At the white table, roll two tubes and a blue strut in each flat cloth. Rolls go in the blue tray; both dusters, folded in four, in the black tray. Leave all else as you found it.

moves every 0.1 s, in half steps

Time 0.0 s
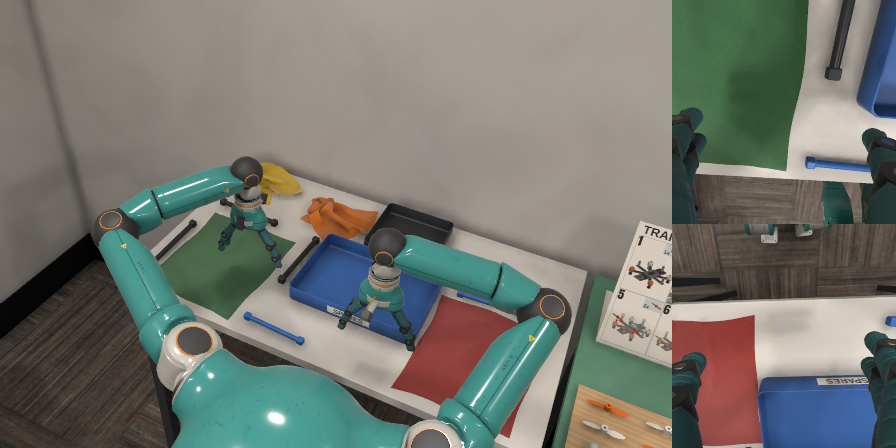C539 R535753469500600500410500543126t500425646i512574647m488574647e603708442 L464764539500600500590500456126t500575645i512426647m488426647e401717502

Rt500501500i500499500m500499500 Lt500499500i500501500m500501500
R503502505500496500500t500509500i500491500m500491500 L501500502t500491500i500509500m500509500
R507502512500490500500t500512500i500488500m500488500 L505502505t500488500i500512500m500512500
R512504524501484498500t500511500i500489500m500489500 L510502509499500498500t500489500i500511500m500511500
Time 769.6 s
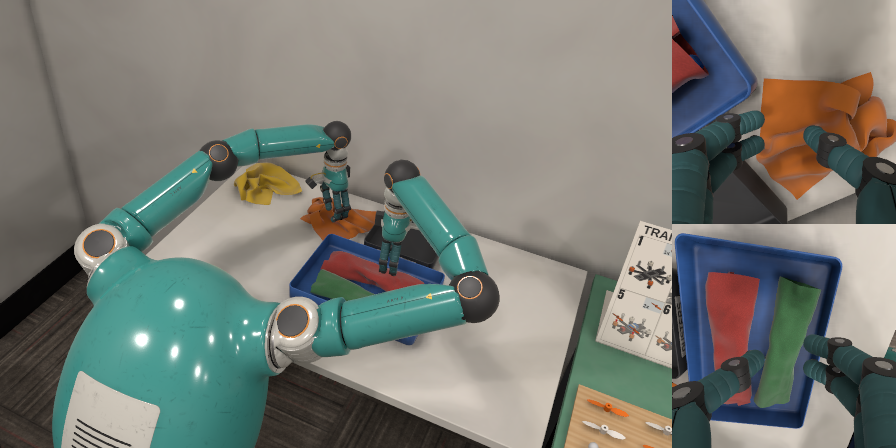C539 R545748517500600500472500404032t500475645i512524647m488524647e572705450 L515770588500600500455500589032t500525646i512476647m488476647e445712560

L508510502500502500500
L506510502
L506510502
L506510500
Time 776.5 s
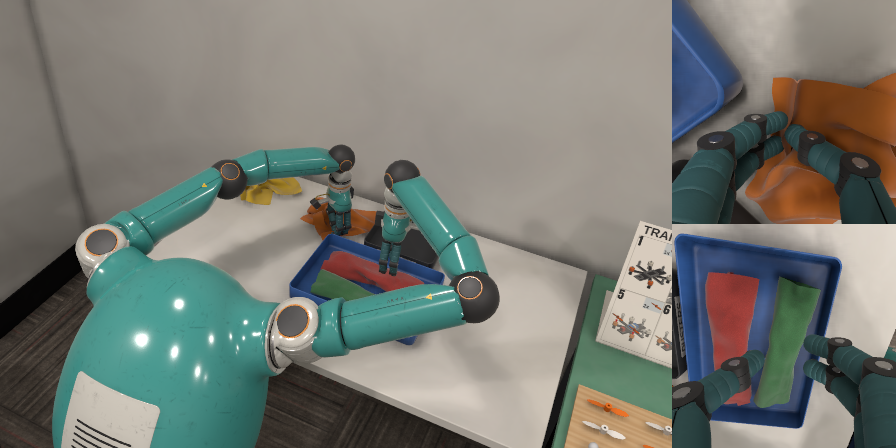C539 R546748517500600500472500404032t500475645i512524647m488524647e572705450 L518787589500600500456500590000t500510647i512495648m488494648e450723559

Lt500487495i500509496m500508496
L500504500t500478489i500517492m500515492
Lt500471483i500523488m500520488
L500504500i500522488
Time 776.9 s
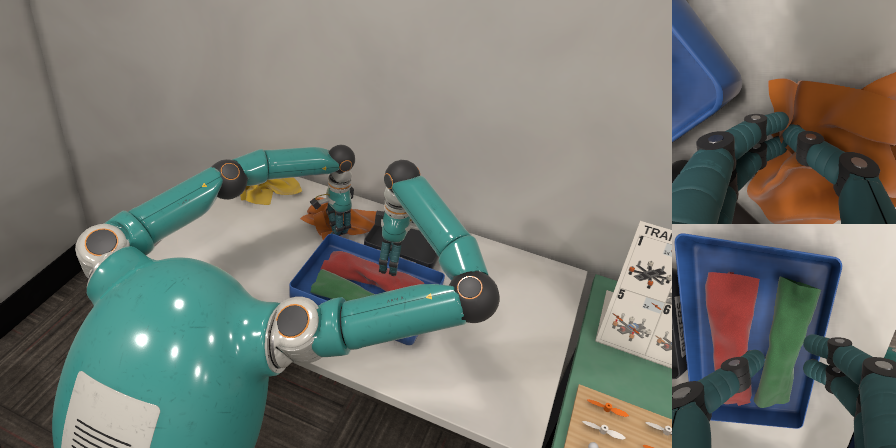C539 R545748517500600500472500404032t500475645i512524647m488524647e572705450 L518787589499600500456500590000t500507646i512496647m488497646e450724559

Lm500519489
L500506500
Lt500474484
hold
hold
hold
L500504500
hold
L500506500
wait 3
L500504500
hold
hold
L500506500
hold
hold
L500492500
L498480499
L496472501
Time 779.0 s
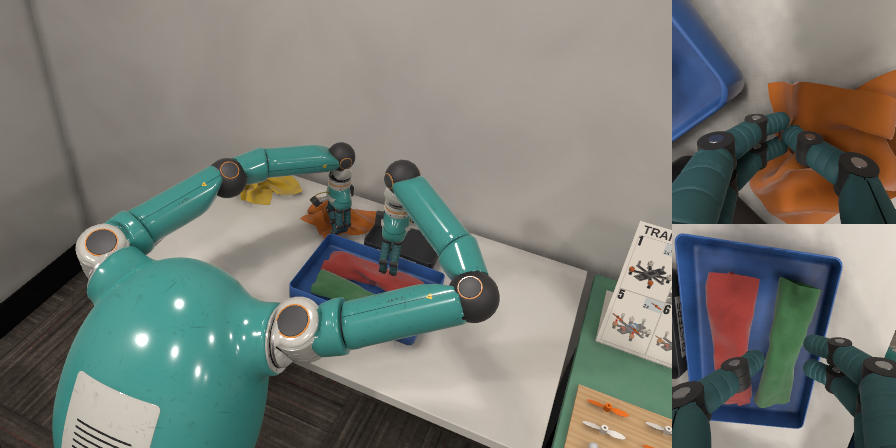C539 R546748517500600500472500404032t500475645i512524647m488524647e572705450 L518785589499600500456500590000t500507645i512496647m488497646e450723558

L494468500501502498500
L494468500
L492468500
L490472499
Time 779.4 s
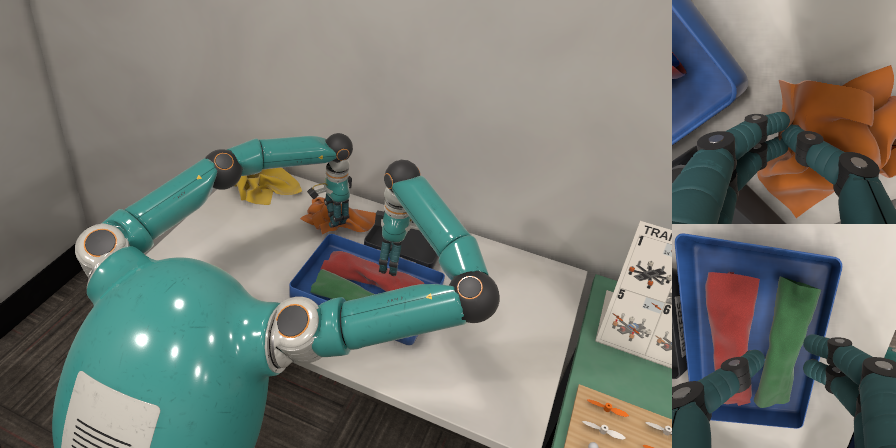C539 R546748517500600500472500404032t500475645i512524647m488524647e572705450 L516778589500600500457500590000t500507645i512496647m488497646e447718560

L488476499
L483480501500502500500
L479484500500504500500
L471484500500504500500
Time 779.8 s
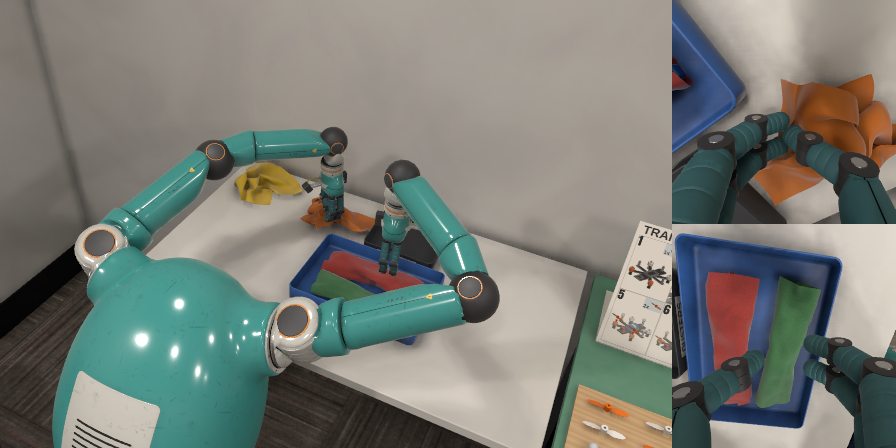C539 R546748517500600500472500404032t500475645i512524647m488524647e572705450 L512774589500600500459500591000t500507645i512496647m488497646e443713563

L465484500498506499500
L458486503498506499500
L452488501499506502500
L448490500
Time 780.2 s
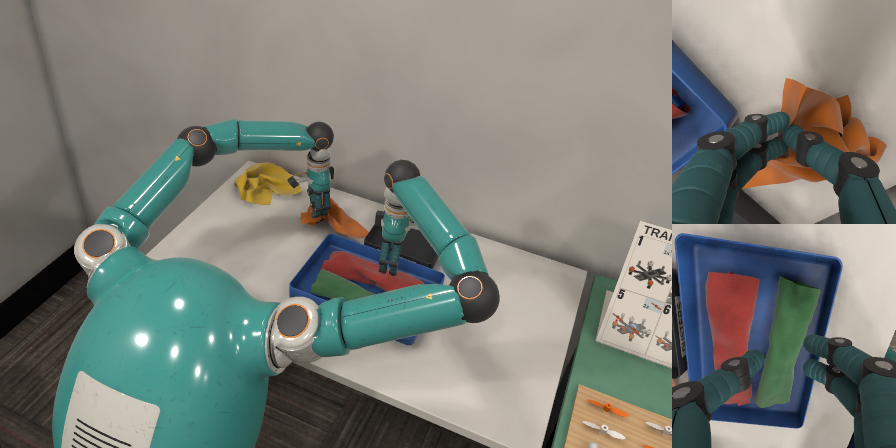C539 R546748517500600500472500404032t500475645i512524647m488524647e572705450 L503771589500600500462500593000t500507645i512496647m488497646e432707568

L446490499500504500500
L444492501500506500500
L444496501500506500500
L447498497498506499500
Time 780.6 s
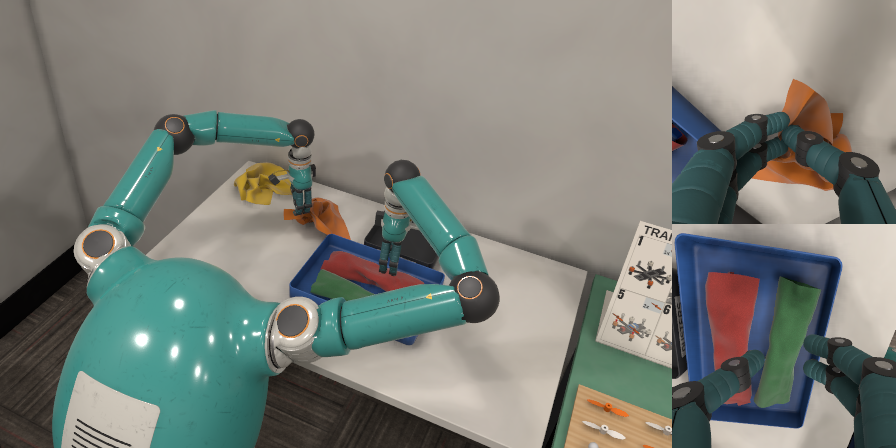C539 R546748517500600500472500404032t500475645i512524647m488524647e572705450 L491770589500600500466500594000t500507645i512496647m488497646e419703573

L449498498498506501500
L451500498499508502500
L449500496500508500500
L449500496500506500500e449486504
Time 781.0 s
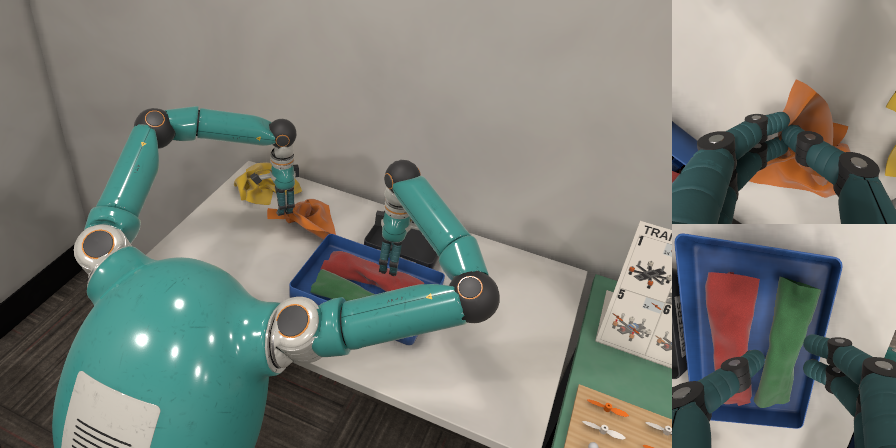C539 R546748517500600500472500404032t500475645i512524647m488524647e572705450 L480770589501600500471500596000t500507645i512496647m488497646e408701575

L447500495500506500500
L447500495499508502500
L447500495500508500500
L450500494500506500500
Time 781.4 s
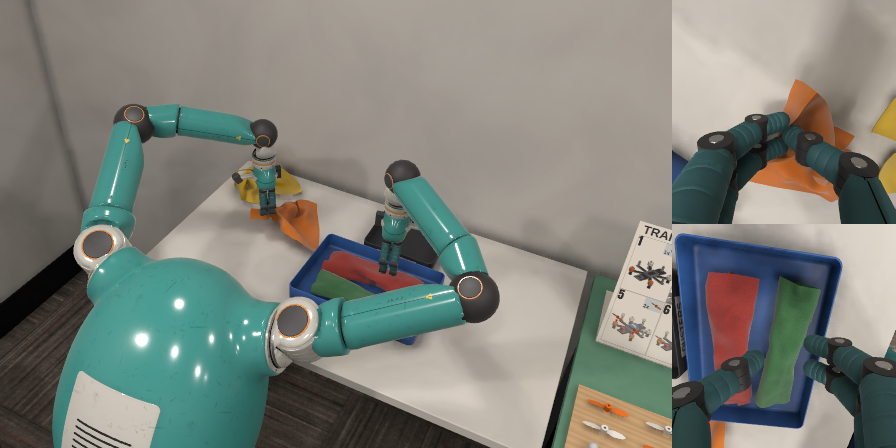C539 R546748517500600500472500404032t500475645i512524647m488524647e572705450 L470770588500600500475500597000t500507645i512497647m488497646e396699576

L450500492499506502500
L450500492499508502500
L450502492500508500500
L451500490500506500500
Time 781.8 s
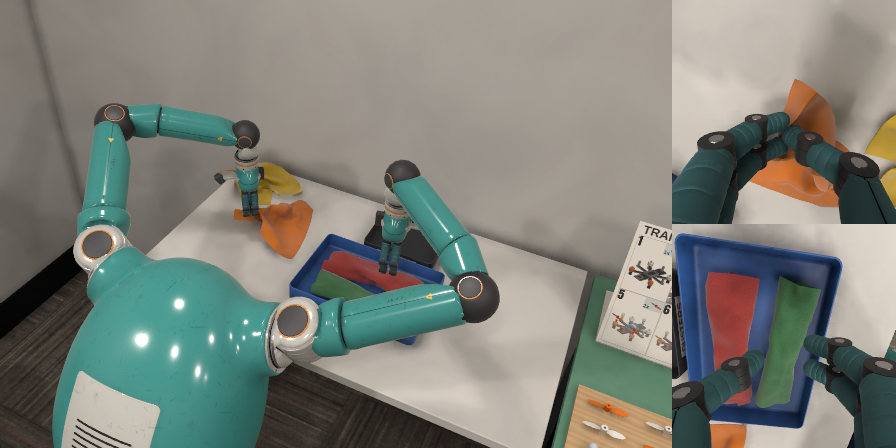C539 R546748517500600500472500404032t500475645i512524647m488524647e572705450 L458770586500600500481500598000t500507645i512497647m488497646e386698576

L451500488500506500500
L453500489499506502500
L456502487499506502500
L456502487500506500500e458498488
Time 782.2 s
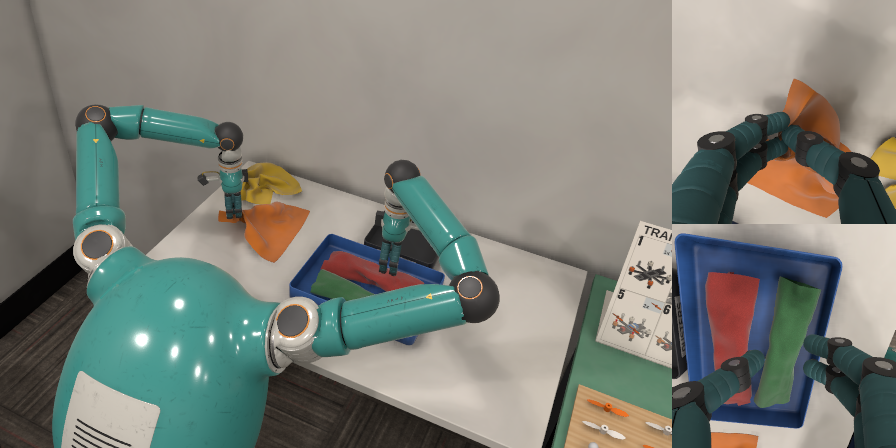C539 R546748517500600500472500404032t500475645i512524647m488524647e572705450 L449770584500600500485500599000t500507645i512497647m488497646e376699574

L456502485500506500500
L459500484498506499500
L461502485498506501500
L462502487499504502500
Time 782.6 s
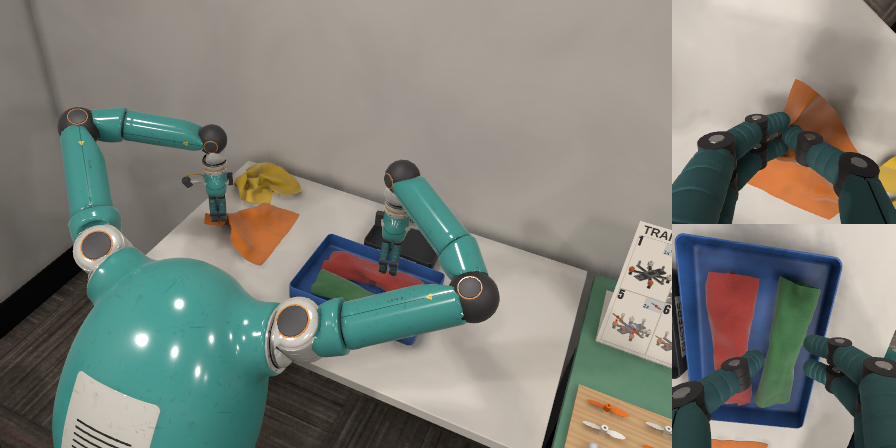C539 R546748517500600500472500404032t500475645i512524647m488524647e572705450 L439770580500600499490501599000t500507645i512497647m488497646e366699572

L463502485500504500500
L465502484500506500500
L467502484
L469502485499504502500
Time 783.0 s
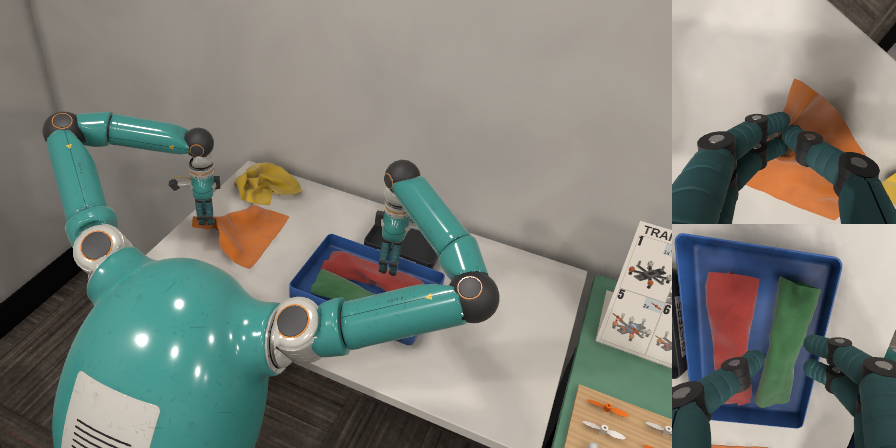C539 R546748517500600500472500404032t500475645i512524647m488524647e572705450 L432770577500600500493500600000t500507645i512497647m488497646e358701569

L468502487500504500500
L472502488500504500500
L475502487500504500500
L477500487500504500500
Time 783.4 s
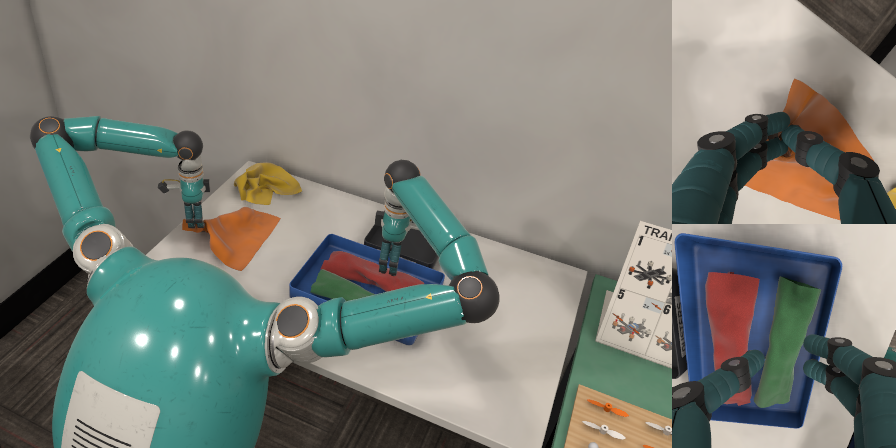C539 R546748517500600500472500404032t500475645i512524647m488524647e572705450 L426771574500600500496500600000t500507645i512497647m488497646e352703566

L479500488
L488502492499502502500
hold
hold
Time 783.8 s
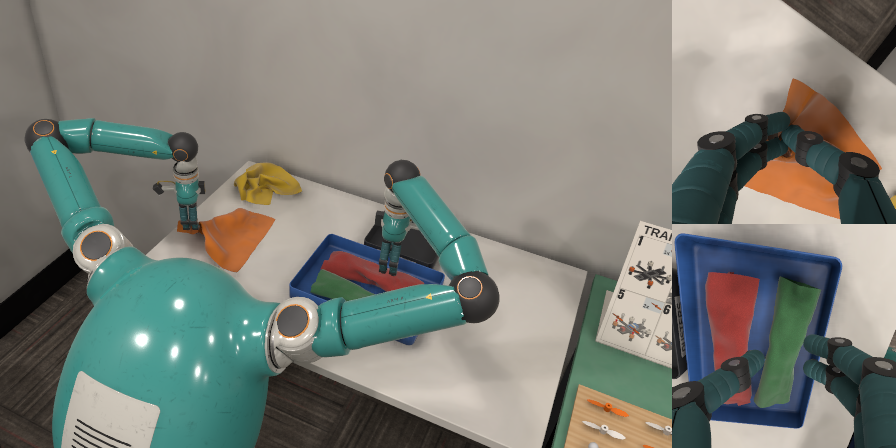C539 R546748517500600500472500404032t500475645i512524647m488524647e572705450 L423771573500600500497500600000t500507645i512497647m488497646e349704565

hold
hold
R484500506 L498500501501502498500
R469500514
R457500519500502500500 L498500501501504498500
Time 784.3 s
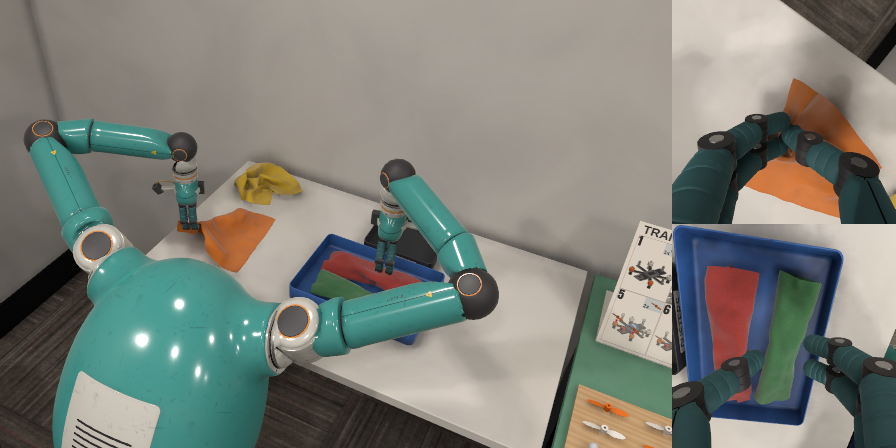C539 R542748518500600500472500404032t500475645i512524647m488524647e572705452 L423771573500600500498500600000t500507645i512497647m488497646e349704565

R455502520 L498502501500506500500
R453502520 L498502501498506499500
R448502521499502502500 L496502501499506498500
R443504525e485478546 L495502503
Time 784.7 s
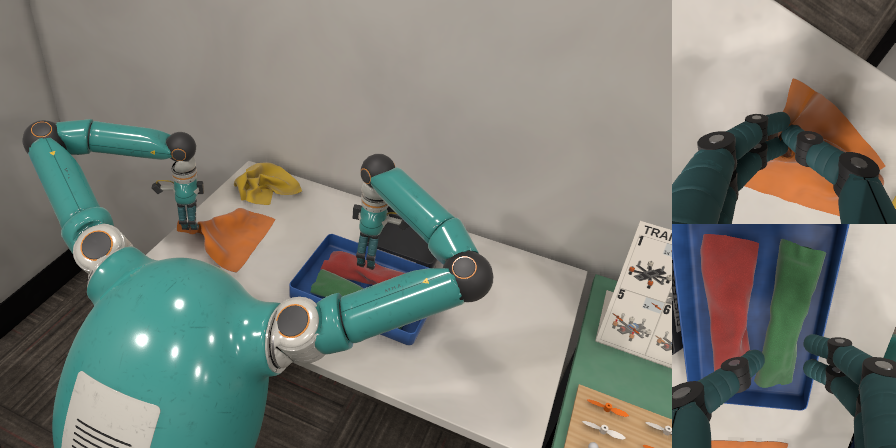C539 R532748523500600500471500404032t500475645i512524647m488524647e571702460 L423771573501600499502501600000t500507645i512497647m488497646e348705564

R438504526500504500500 L495502503501506498500
R438504526 L496502501501508498500
R436506528 L496502501499508498500
R434506529501502502500 L495504503498506499500
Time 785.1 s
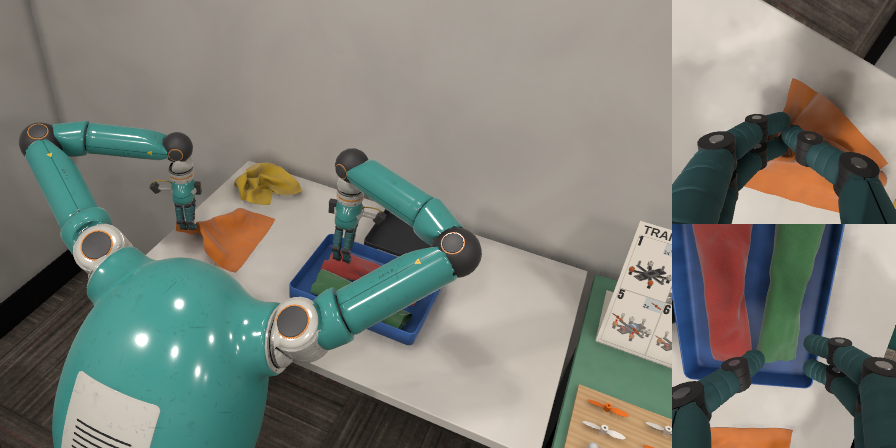C539 R519749529500600500469500405032t500475645i512524647m488524647e566697472 L422772574503600499507501600000t500507645i512497647m488497646e346706563

R434508529499504502500 L495504503500506500500
R432508528500504500500e465480559 L495502503501508498500
R431510530e461478557 L495502503499508498500
R431510530502504501500 L496502501499508498500
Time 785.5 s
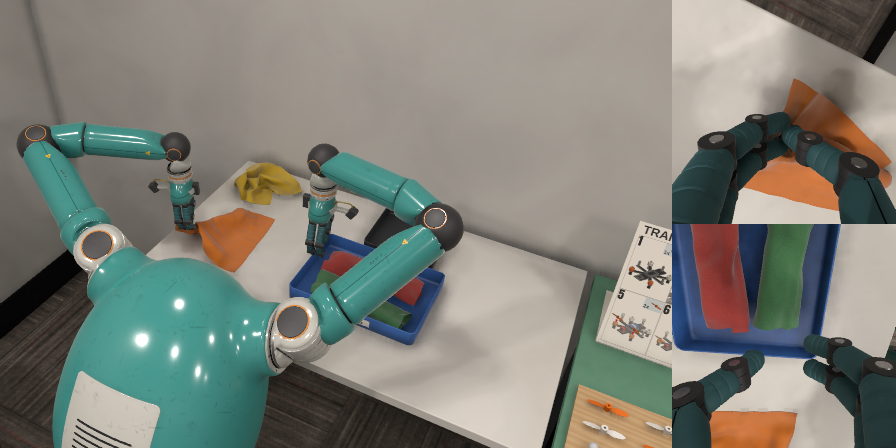C539 R504751535500600499467500406032t500475645i512524647m488524647e559694485 L421772574504600498512501599000t500507645i512497647m488497646e345706563

R431512530 L496504501501508498500
R432512528499504502500 L495504503501508498500
R432512528e452490553 L495502503499508498500
R434514529502502501500 L495502503499508498500
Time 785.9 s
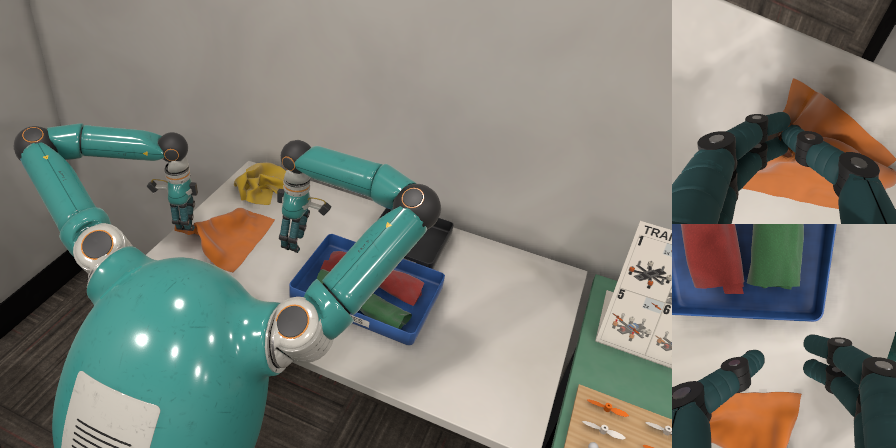C539 R489753541500600499464499407032t500475645i512524647m488524647e550692498 L420773575505600498518501598000t500507645i512497647m488497646e343707562

R434514527502504501500 L495504503501508498500
R436516528 L495504503501508498500
R438518526500502500500e449500542 L495502503501506498500
R440524527500502500500e447502539 L495502503501506498500
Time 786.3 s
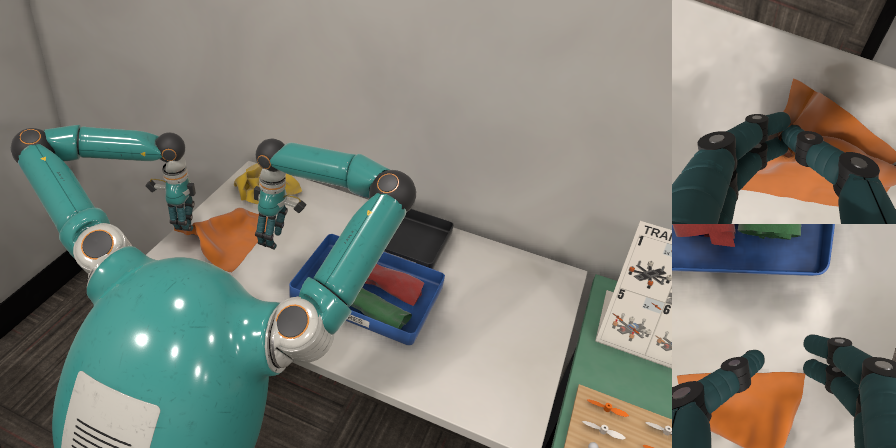C539 R476757547500600499462499408032t500475645i512524647m488524647e538692508 L419774575507600497524501597000t500507645i512497647m488497646e342708561

R443528525502504501500e450506538 L496502501500508500500
R446532522e454514537 L496502501500508500500
R450532521e455514533 L495504503501506498500
R453534520500502500500e456516531 L495504503501506498500
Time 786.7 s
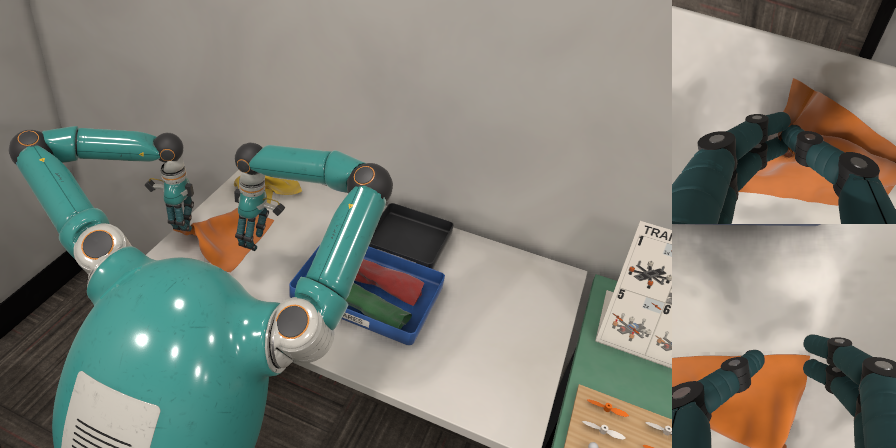C539 R464763553500600500460500408032t500475645i512524647m488524647e528694516 L418774576507600497529501596000t500507645i512497647m488497646e341709560

R453532520e457514527 L496502501501506498500
R460530518500502500500 L498502501498506499500
R463528514 L498502501
R467526513501502502500 L498502501500504500500
